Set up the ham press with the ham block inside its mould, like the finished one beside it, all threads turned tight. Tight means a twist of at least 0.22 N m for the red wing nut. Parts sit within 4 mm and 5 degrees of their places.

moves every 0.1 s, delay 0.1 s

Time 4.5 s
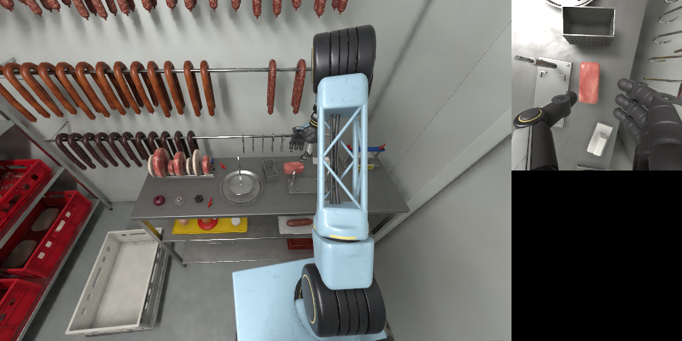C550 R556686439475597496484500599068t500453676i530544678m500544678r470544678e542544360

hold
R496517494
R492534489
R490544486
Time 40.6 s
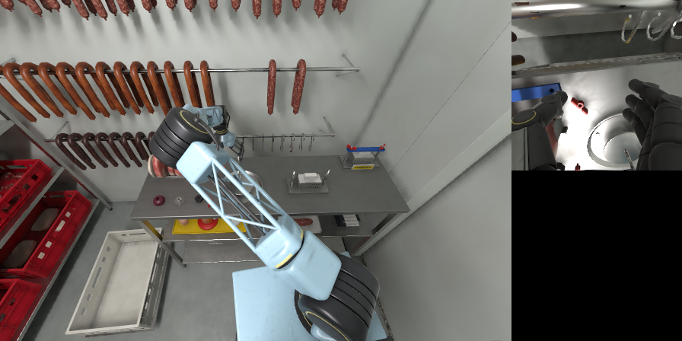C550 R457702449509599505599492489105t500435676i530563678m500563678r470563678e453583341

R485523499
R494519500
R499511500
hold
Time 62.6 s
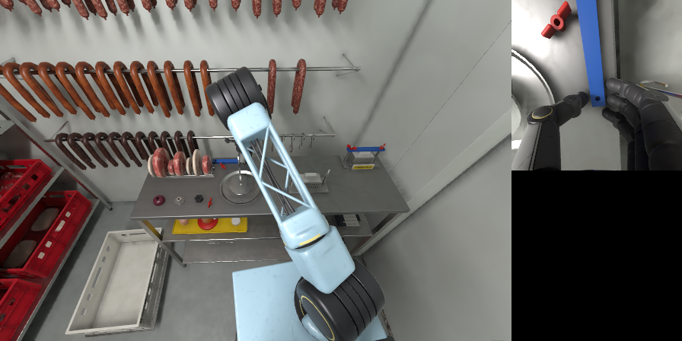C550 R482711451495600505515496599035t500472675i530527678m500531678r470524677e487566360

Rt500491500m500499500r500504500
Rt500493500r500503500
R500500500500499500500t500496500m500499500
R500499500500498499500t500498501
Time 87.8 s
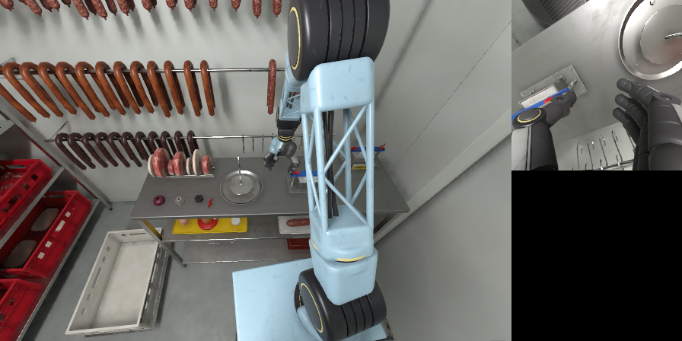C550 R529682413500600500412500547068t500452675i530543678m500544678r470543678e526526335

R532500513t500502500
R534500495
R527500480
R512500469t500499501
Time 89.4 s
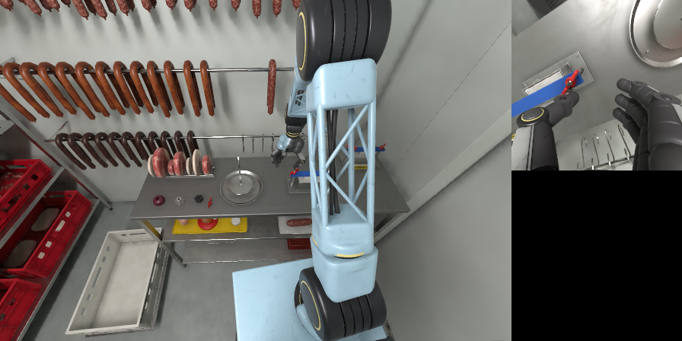C550 R541682415500600500412500547064t500456676i530543678m500544678r470543678e531527338

R500500470
R495500479t500498499
Rt500497499
hold
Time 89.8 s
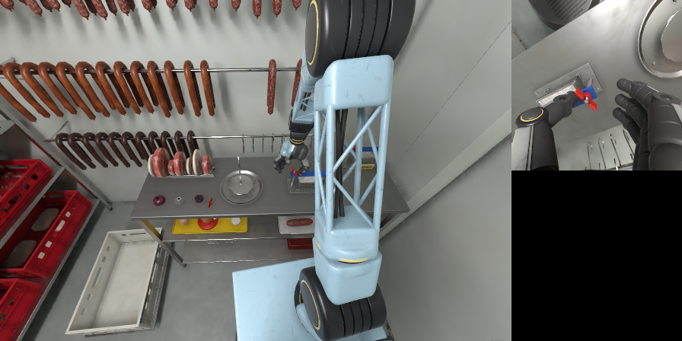C550 R541682407500600501412500547065t500455676i530543678m500544678r470543678e532524334

hold
hold
R488500494t500501501
R476500491
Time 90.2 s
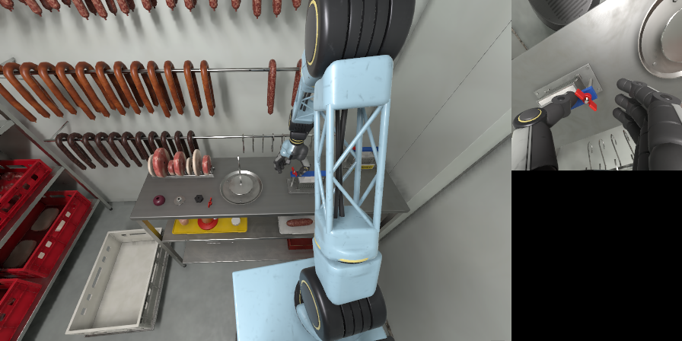C550 R540683407500600500412500547067t500453675i530543678m500544678r470543678e532524334

R468500499
R471500513t500502500
R484501527t500503500
R498500532
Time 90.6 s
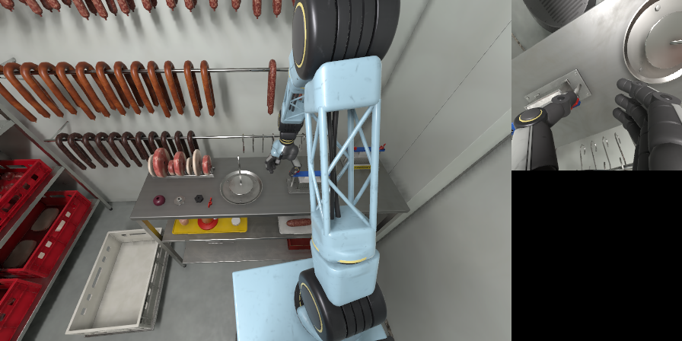C550 R529683408500600500412500547068t500452676i530543678m500544678r470543678e527524333

R515500528t500504500
R527500519t500503499e509507512
R533501502
R530500486
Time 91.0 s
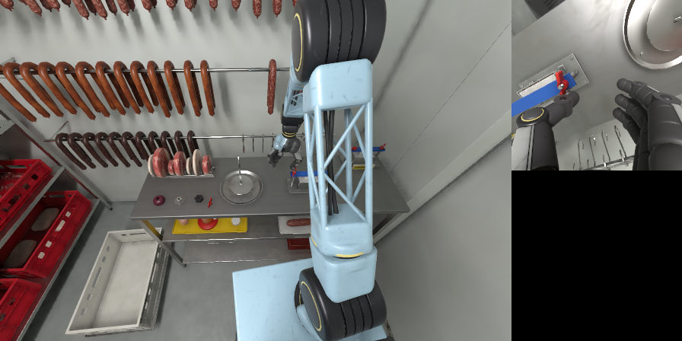C550 R536683418500600500412500547063t500457676i530543678m500544678r470543678e528528340

R517500474t500498500
R503500469t500496501
R490500474
R484500483t500496501
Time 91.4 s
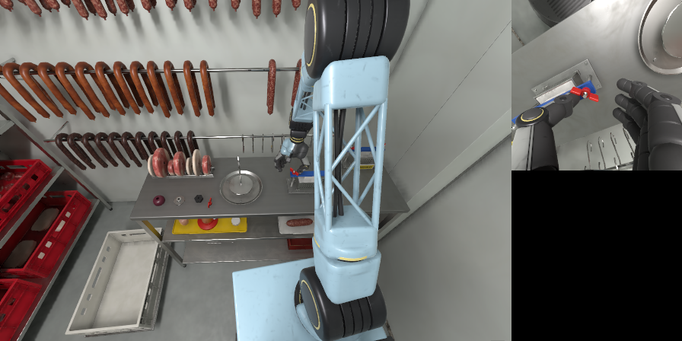C550 R541683408500600501412499547064t500456676i530543678m500544678r470543678e532525336

R481500491t500498500
R481500496
R486500497
R491500498t500508499
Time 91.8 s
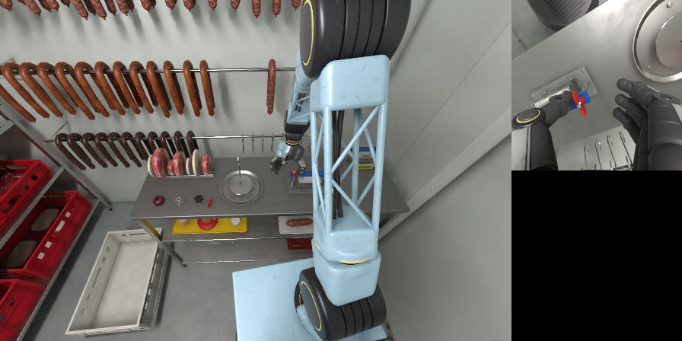C550 R536683406500600501411500546074t500446676i530543678m500544678r470543678e529523333

Rt500511499
Rt500514499
Rt500516499
Rt500518499
Rt500519498
Rt500521498
R493500498t500522498
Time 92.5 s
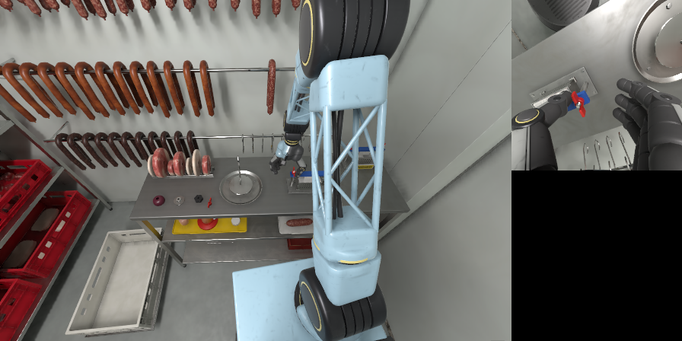C550 R535683406500600501411500545075t500446676i530543678m500544678r470543678e529524333

Rt500523497
Rt500524497
Rt500524497
Rt500525496
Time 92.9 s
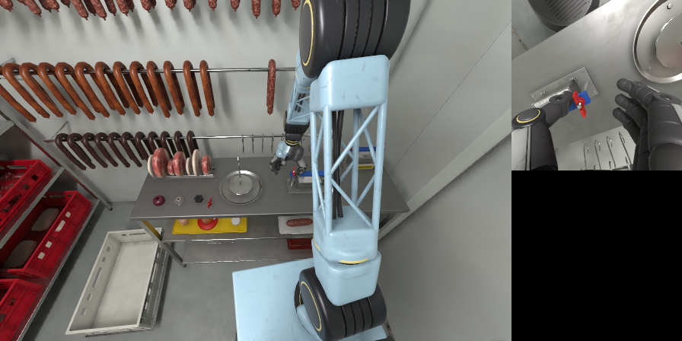C550 R536683406500600500411500546072t500448676i530543678m500544678r470543678e529524333

Rt500525496
Rt500526496
hold
R495499500t500527495
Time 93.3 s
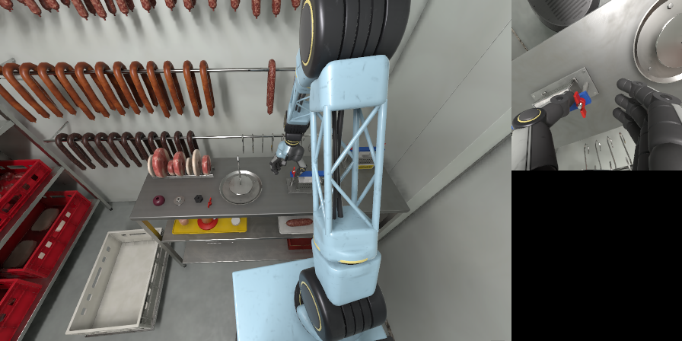C550 R536683405500600500411500546070t500450676i530543678m500544678r470543678e529524333

R504499501t500527495
R509493501500500500500
R504479501500496500500t500523495
R492470497500491500500t500517496
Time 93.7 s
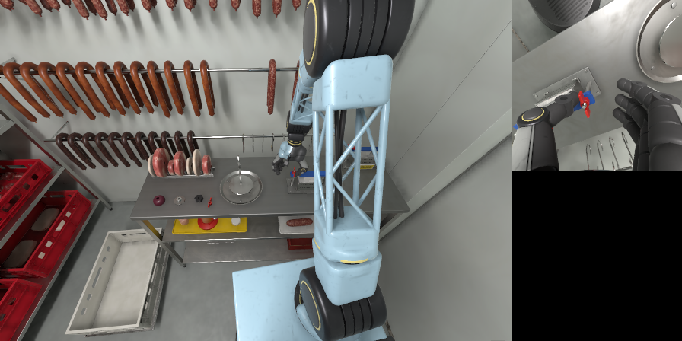C550 R540681405500600500411500545057t500463675i530543678m500544678r470543678e532522331

R478476488500485500500t500510497
R470489481500481500500t500487503
R467500479500480500500t500480504
R467505479499480500500t500481503
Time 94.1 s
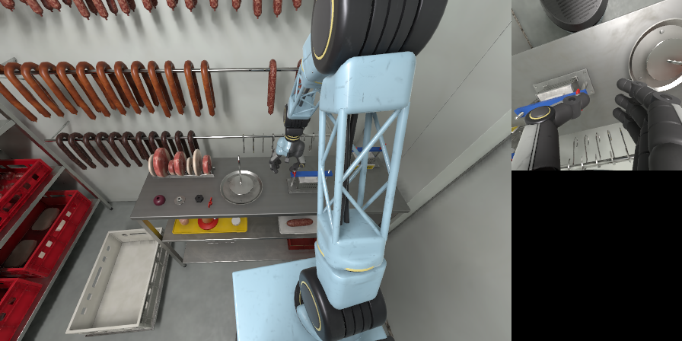C550 R531674400500600501403500525051t500469674i530543678m500544678r470543678e531518322

R466509478499480500500
R465510479500480500500
R466511479500480500500e489500496
R466511479500480501500e488501498
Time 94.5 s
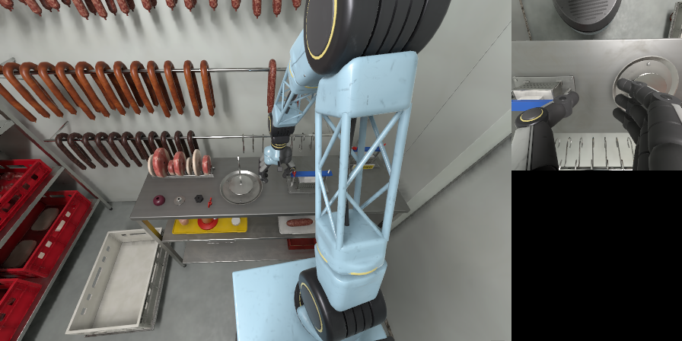C550 R517677391500600501400501497065t500455676i530543678m500544678r470543678e528517320

R466511480499480501500e489501500
R465511482499480500500e490502502
R464511483500480500500e489504503
R463511486500480500500
